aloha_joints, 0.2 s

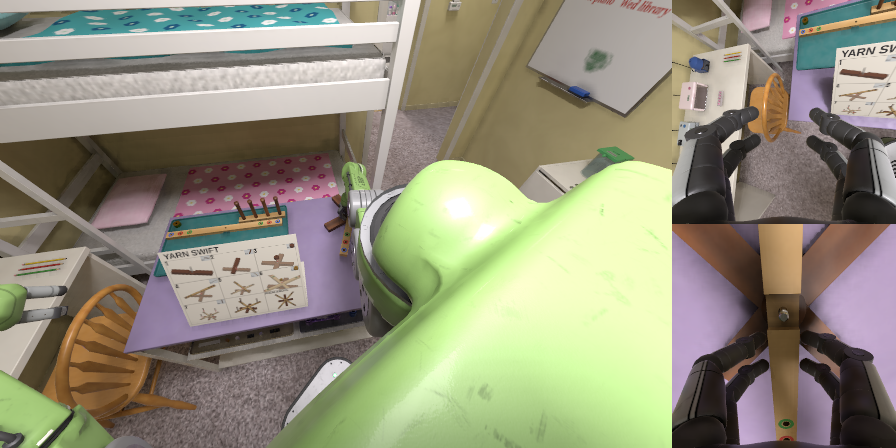R joints 48 43 17 14 25 -87 129, 457 -620 57, 0 -1 -100, -88 -48 1, 38, tips 18 -27 146, 18 26 146, -18 27 146, -18 -27 146. L joints 0 -9 90 58 47 -131 96, 600 193 448, 57 0 -82, -54 -75 -38, 56, tips 18 36 146, 18 -36 146, -18 -36 146, -18 36 146. Torso joints 779. Base. Head -50 52. Camera 82 -60 859, 39 -47 -79, -77 -64 0
[-0.007, -0.158, 1.573, 1.008, 0.824, -2.281, 1.683, 0.44, 0.018, 0.036, 0.146, 0.018, -0.036, 0.146, -0.018, -0.036, 0.146, -0.018, 0.036, 0.146, 0.839, 0.745, 0.305, 0.241, 0.435, -1.525, 2.248, 0.30, 0.018, -0.027, 0.146, 0.018, 0.026, 0.146, -0.018, 0.027, 0.146, -0.018, -0.027, 0.146, 0.779, 0.000, 0.000, 0.000, -0.876, 0.908]

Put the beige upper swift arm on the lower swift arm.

[-0.007, -0.158, 1.574, 1.008, 0.824, -2.281, 1.683, 0.44, 0.018, 0.036, 0.146, 0.018, -0.036, 0.146, -0.018, -0.036, 0.146, -0.018, 0.036, 0.146, 0.839, 0.745, 0.305, 0.241, 0.435, -1.525, 2.248, 0.33, 0.018, -0.028, 0.146, 0.018, 0.028, 0.146, -0.018, 0.029, 0.146, -0.018, -0.029, 0.146, 0.779, 0.000, 0.000, 0.000, -0.876, 0.908]
